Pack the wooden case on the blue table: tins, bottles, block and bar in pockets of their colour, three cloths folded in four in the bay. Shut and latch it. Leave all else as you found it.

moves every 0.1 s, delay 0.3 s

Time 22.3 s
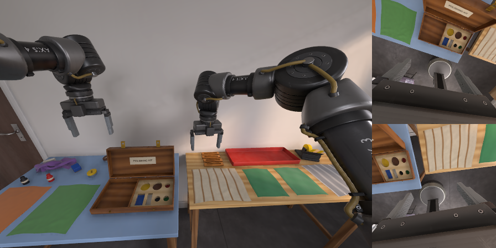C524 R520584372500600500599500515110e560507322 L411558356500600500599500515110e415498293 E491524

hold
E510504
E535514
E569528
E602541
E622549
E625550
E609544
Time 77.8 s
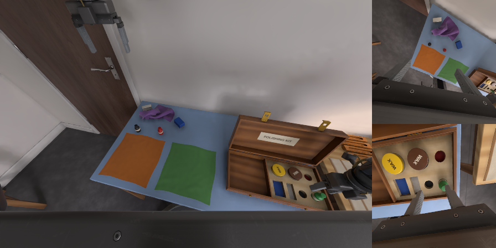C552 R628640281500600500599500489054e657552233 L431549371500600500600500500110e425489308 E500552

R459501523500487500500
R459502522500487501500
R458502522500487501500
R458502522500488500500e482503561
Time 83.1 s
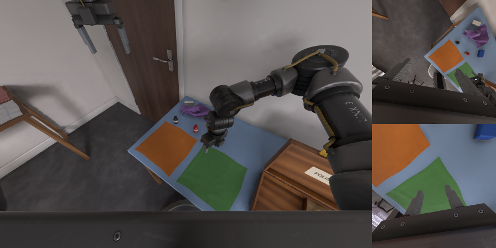C552 R527641327500600500583500556054e581545332 L431549371500600500600500500110e425489308 E500552

R487501539500504500500
R486502539500504500500e479500503
R486503539501503500500
R486504540501502500500
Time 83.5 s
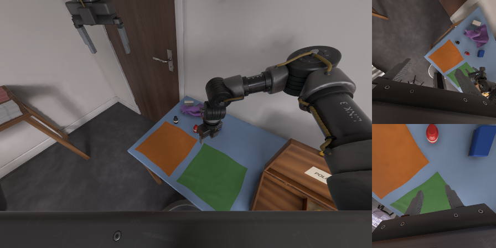C552 R522641340500600500585500552054e576546332 L431549371500600500600500500110e425489308 E500552

R484507542
R484512542
R488517531
R493522519
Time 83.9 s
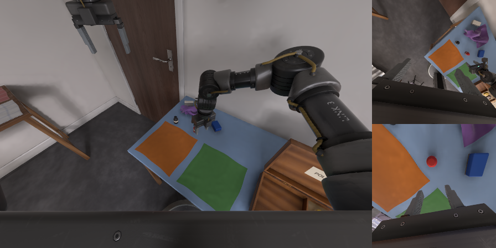C552 R518642353500600500587500549054e569547333 L431549371500600500600500500110e425489308 E500552

R497526507
R499527502
R500524499e494514500
R500518500
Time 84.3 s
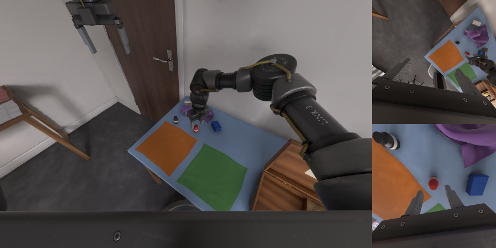C552 R513649366500600499587500549054e558554333 L431549371500600500600500500110e425489308 E500552

R500510500
hold
hold
R501500500500501500495
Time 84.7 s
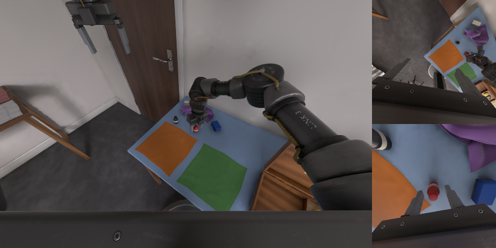C552 R513657366500600500587500549054e556558333 L431549371500600500600500500110e425489308 E500552

hold
hold
R500500499500500500495
hold
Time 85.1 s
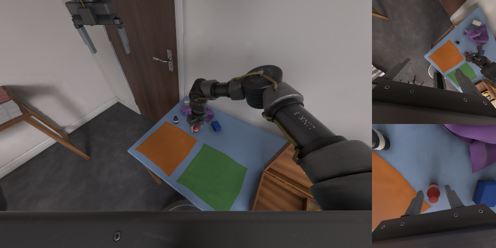C552 R513658366500600500588500548054e556559333 L431549371500600500600500500110e425489308 E500552

R500500500500500500495
hold
R500500500500500500495
hold
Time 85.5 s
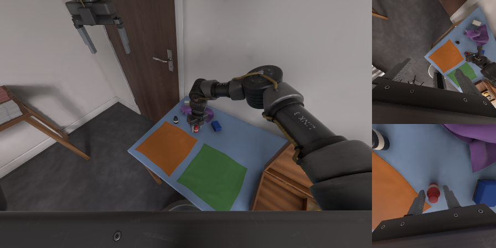C552 R513659366500600500588500548041e556559333 L431549371500600500600500500110e425489308 E500552

R500499500500500500495
R500499500
R500499500500500500495
hold
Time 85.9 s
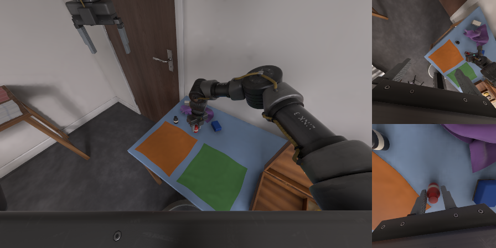C552 R513659366500600500588500548030e556559333 L431549371500600500600500500110e425489308 E500552

hold
hold
R500500500500500500495
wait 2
R501492497
R502484493
R505476489
R507474484500499500500
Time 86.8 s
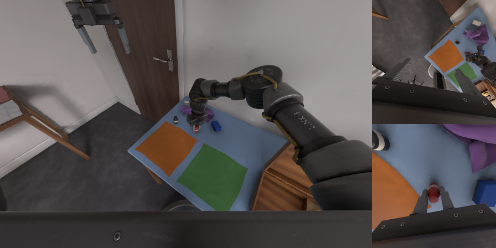C552 R513658366500600500588500548029e556559333 L431549371500600500600500500110e425489308 E500552

R509477478
R510481474500498500500
R512486470500498500500e525485499
R513487467500497500500
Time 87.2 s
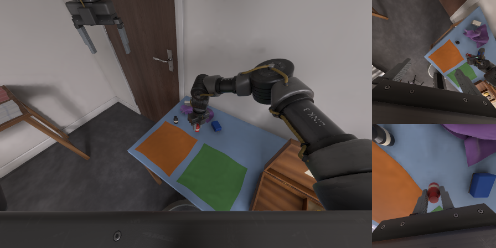C552 R515650361500600500587500548029e563552334 L431549371500600500600500500110e425489308 E500552

R515489463
R516490460499498500500
R518491458499498500500
R519493455499497500500
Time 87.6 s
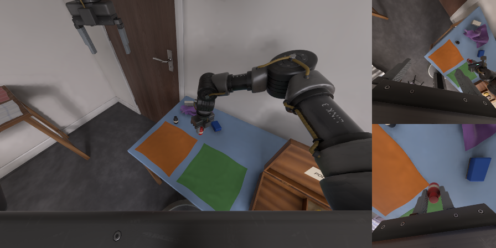C552 R518645352500600501586500551029e570549333 L431550371500600500600500500110e424489308 E500552

R518496457e520495496
R515498463499498500500
R512499472
R508499479
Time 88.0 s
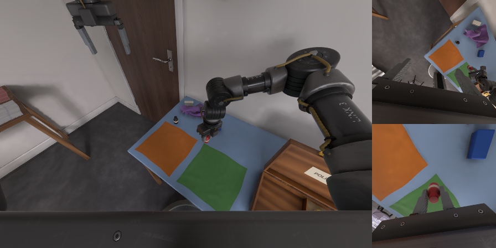C552 R525642336500600501585500553029e580547332 L431550371500600500600500500110e424489308 E500552

R505500488
hold
hold
hold
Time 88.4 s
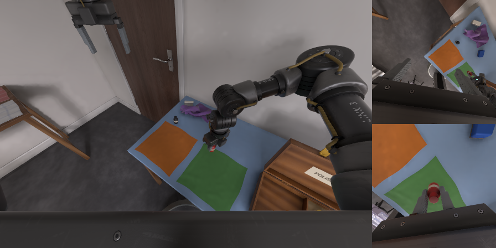C552 R530641324500600500584500555029e585546331 L431549371500600500600500500110e425489308 E500552

B500500499
B500500491
B500500476
L502500500 B500500457
R503500500 B500500443
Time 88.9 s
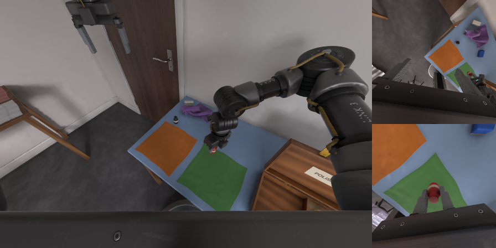C552 R531641323500600500584500555029e585546330 L431549371500600500600500500110e425489308 E500552

L505499501 B500500434
B500500429
B500500429
B500500436
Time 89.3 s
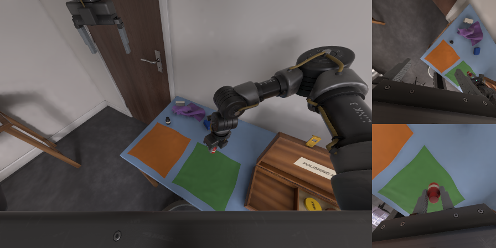C552 R531641323500600500584500555029e588546328 L431549371500600500600500500110e427489309 E500552

B500500447
B500500462
L498500499 B500500479
R498499500 L497500499
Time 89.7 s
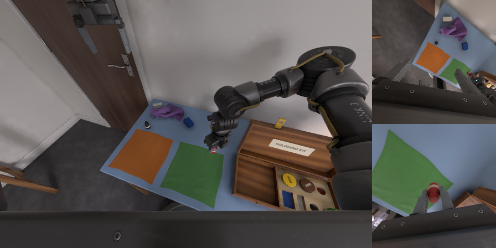C552 R531641323499600500584501555029e587546329 L431549371500600500600500500110e427489309 E500552

R497499500 L496500499
hold
hold
hold
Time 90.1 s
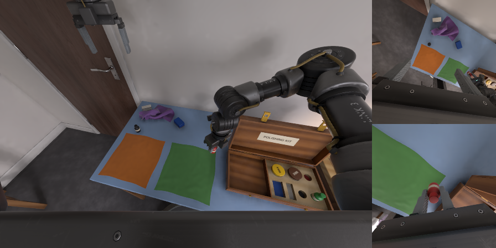C552 R530641323499600500584501555029e585546331 L431549371500600500600500500110e425489308 E500552

hold
hold
hold
R506500495
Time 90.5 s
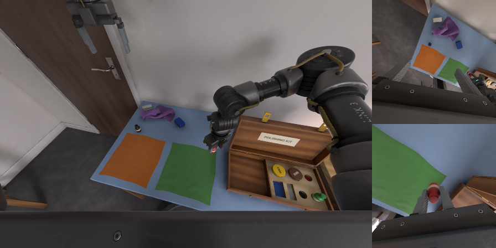C552 R530641323500600500584501555029e585546331 L431549371500600500600500500110e425489308 E500552

R514500490500499500500
R524500483500498500500
R530499480500497500500
R536499479
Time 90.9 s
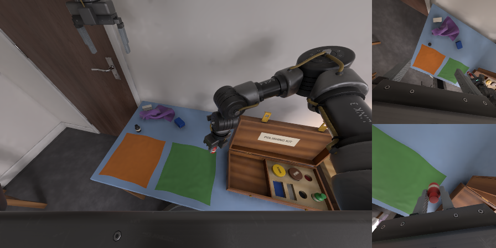C552 R532641322500600500584500555029e587546330 L431549371500600500600500500110e425489308 E500552

R539499481
R541500484500503499500
R543499486500506499500e543499479
R544498488500509500500e545497474
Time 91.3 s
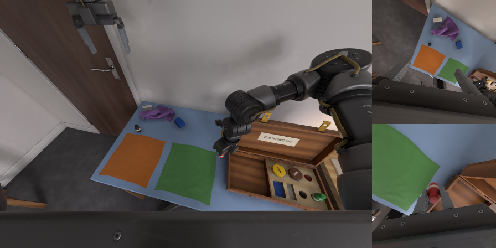C552 R543641315500600500582500557029e599546326 L431549371500600500600500500110e425489308 E500552

R545498489500509500500e547496470
R546498490500510500500
R546498490500509500500
R545498491500510500500
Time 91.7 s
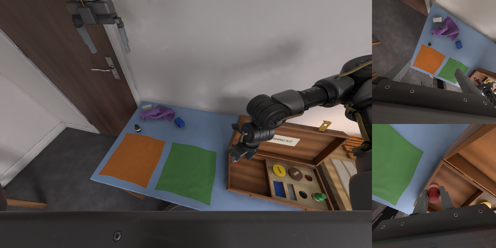C552 R557640310500600500585500552029e611546320 L431549371500600500600500500110e425489308 E500552

R545499491500510500500
R546500490500512499500
R546499490500513499500
R546499490500514499500
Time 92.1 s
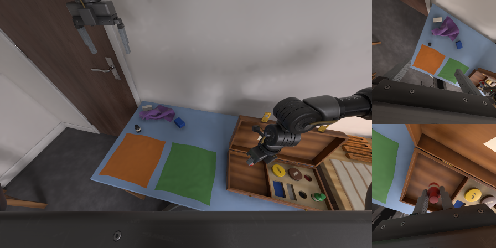C552 R575640307499600500591500541029e630546305 L431550371500600500600500500110e424489308 E500552

R545500490500514500500
R545500490500514500500
R545500490500514500500
R545499491500514499500
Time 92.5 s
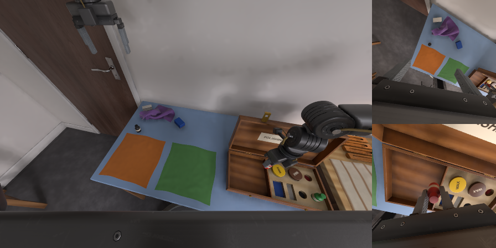C552 R594640303500600500597500523029e648548280 L431549371500600500600500500110e424489308 E500552

R546500491500514499500
R545500492500514500500
R545500492500513500500
R547502493500512499500
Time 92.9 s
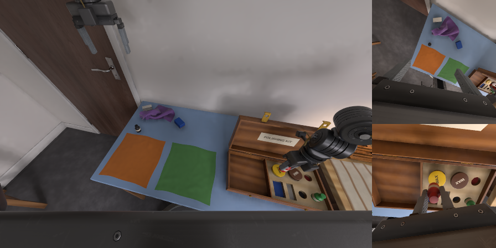C552 R612640299500600500600500505029e655552260 L431549371500600500600500500110e424489308 E500552

R549504493500511499500
R548510493500509499500
R543515494500508499500
R528520496500505499500
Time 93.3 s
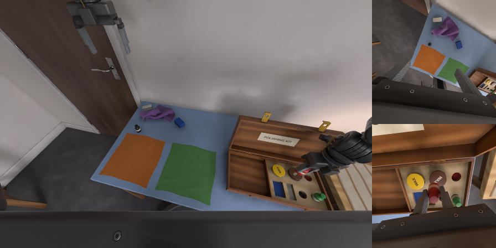C552 R627640297499600500599501490029e657554248 L431549371500600500600500500110e424489308 E500552

R513521498500503499500
R502520500
R499517500500501500500
R499510500
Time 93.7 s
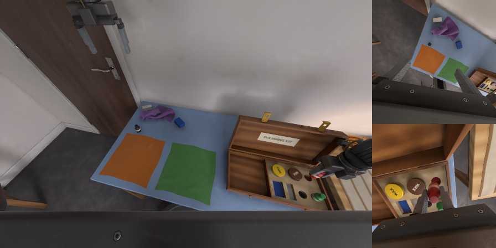C552 R643645294500600500598500479029e657556240 L431549371500600500600500500110e424489308 E500552

hold
hold
hold
hold
